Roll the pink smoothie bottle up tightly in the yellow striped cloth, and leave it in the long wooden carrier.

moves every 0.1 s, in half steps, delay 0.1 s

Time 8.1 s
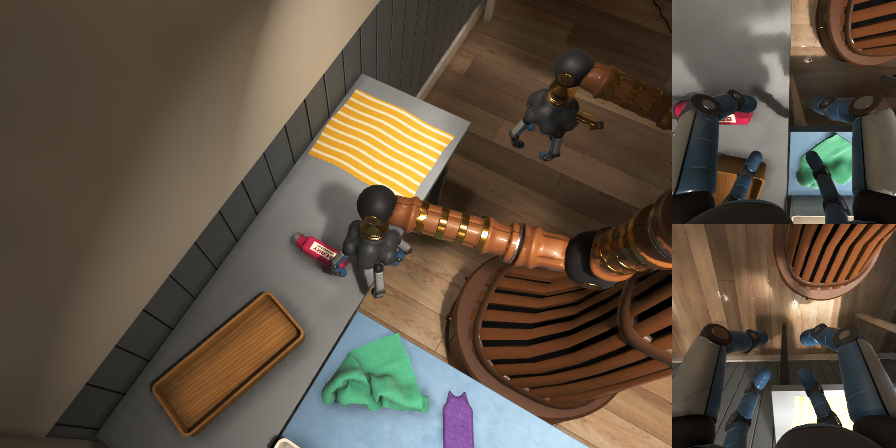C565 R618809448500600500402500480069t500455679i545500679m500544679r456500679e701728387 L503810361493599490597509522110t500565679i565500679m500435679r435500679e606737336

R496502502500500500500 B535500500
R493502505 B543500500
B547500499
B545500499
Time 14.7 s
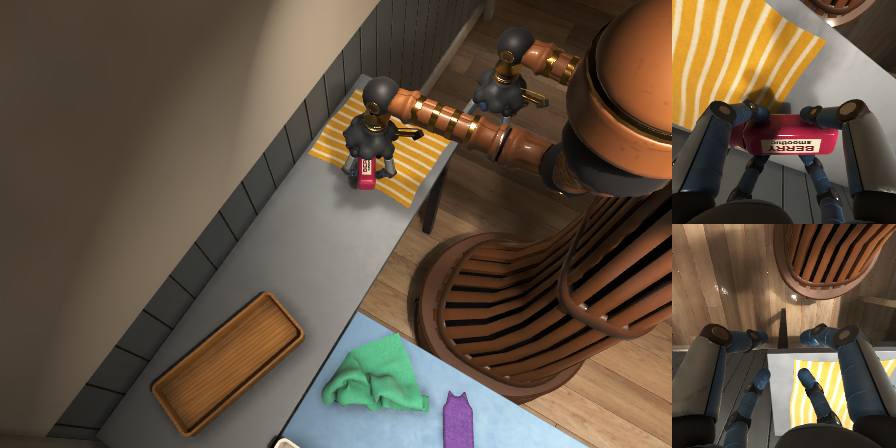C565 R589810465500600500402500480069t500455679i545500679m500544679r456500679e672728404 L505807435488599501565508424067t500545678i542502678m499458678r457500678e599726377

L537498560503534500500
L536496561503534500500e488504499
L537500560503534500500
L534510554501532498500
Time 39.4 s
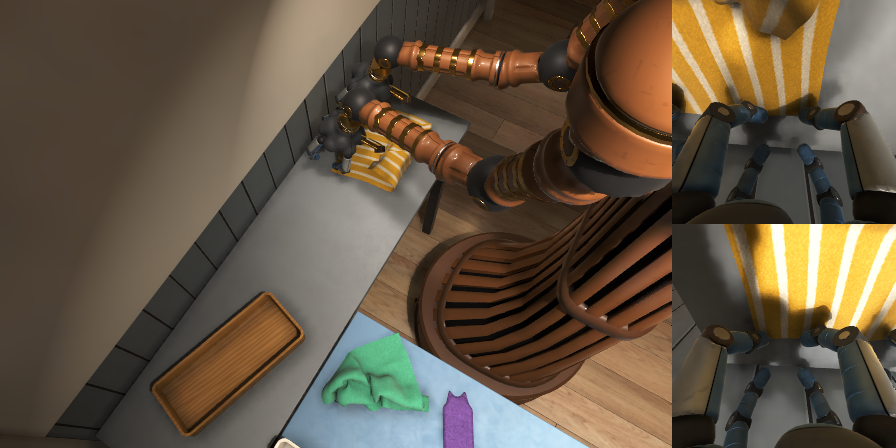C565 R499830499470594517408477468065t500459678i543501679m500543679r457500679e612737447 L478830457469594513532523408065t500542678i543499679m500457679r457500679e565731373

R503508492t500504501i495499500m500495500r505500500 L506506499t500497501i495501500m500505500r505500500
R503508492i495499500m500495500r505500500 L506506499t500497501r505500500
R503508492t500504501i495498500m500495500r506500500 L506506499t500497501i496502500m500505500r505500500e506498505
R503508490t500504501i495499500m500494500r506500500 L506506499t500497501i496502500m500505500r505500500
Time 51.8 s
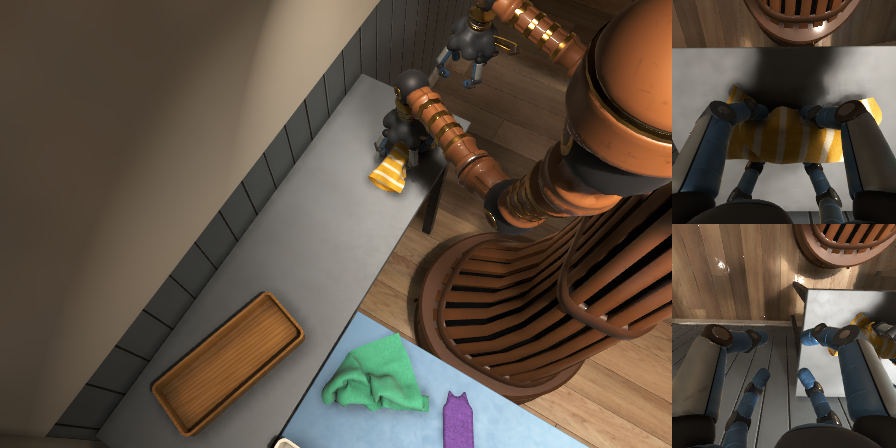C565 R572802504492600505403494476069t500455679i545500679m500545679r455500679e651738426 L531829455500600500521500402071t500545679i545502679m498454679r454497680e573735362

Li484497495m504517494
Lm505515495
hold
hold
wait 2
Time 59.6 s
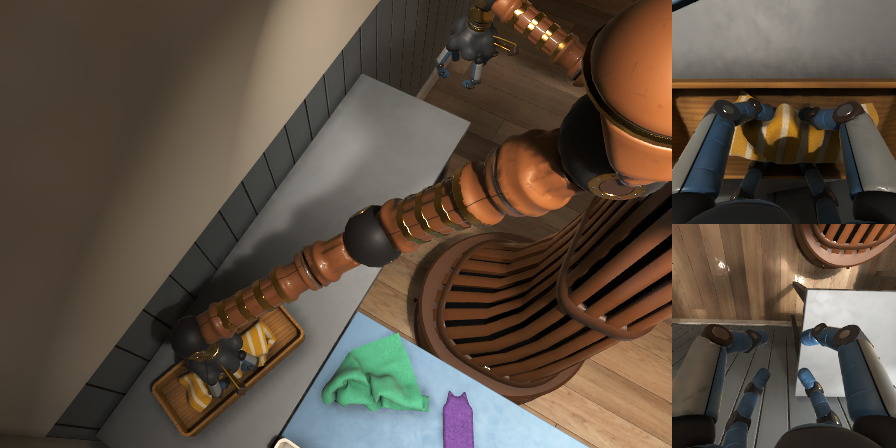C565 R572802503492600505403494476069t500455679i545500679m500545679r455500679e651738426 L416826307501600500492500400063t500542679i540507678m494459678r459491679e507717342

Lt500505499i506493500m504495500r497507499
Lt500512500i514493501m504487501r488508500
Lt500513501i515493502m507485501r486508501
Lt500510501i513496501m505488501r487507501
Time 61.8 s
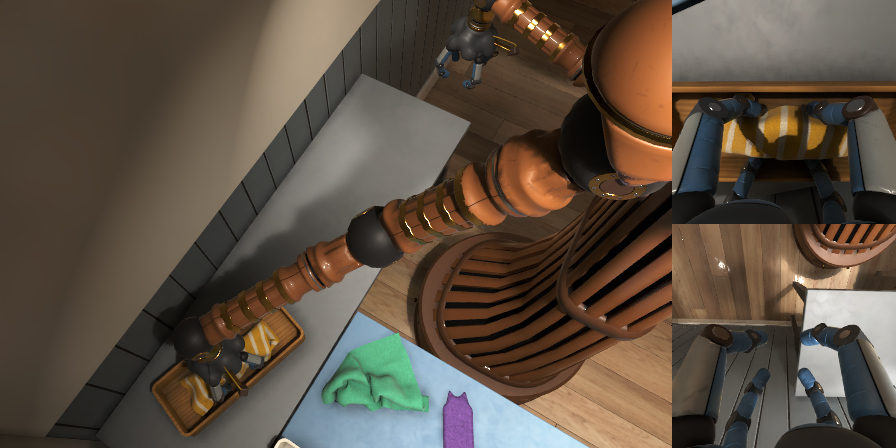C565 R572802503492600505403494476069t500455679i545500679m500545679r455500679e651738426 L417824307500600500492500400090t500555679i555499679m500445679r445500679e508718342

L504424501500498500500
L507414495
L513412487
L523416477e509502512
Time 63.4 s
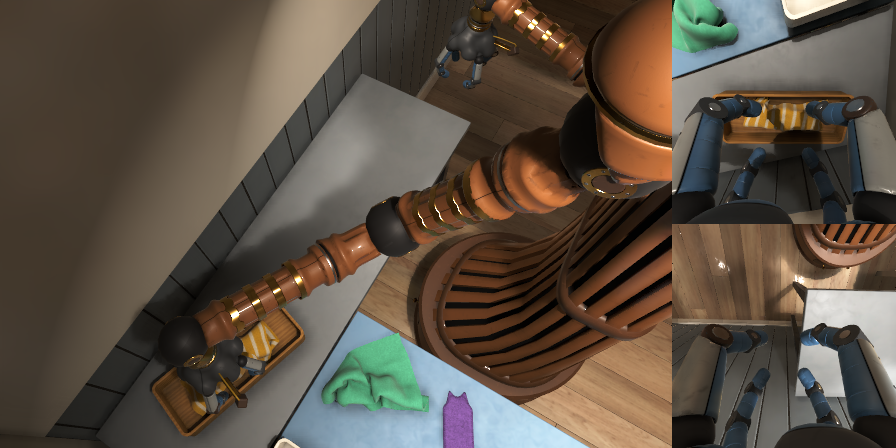C565 R572802503492600505403494476069t500455679i545500679m500545679r455500679e651738426 L425788297500600500493500400090t500555679i555500679m500445679r445500679e516722349

hold
hold
hold
hold
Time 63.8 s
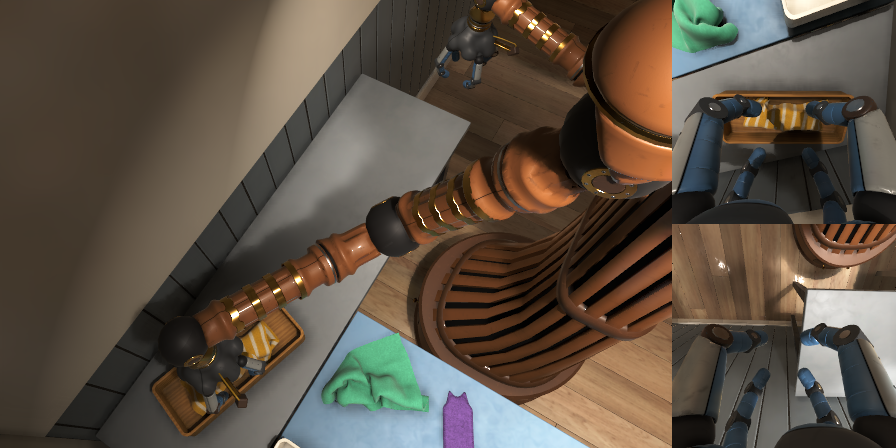C565 R572802503492600505403494476069t500455679i545500679m500545679r455500679e651738426 L425788297500600500493500400090t500555679i555500679m500445679r445500679e516722349

done
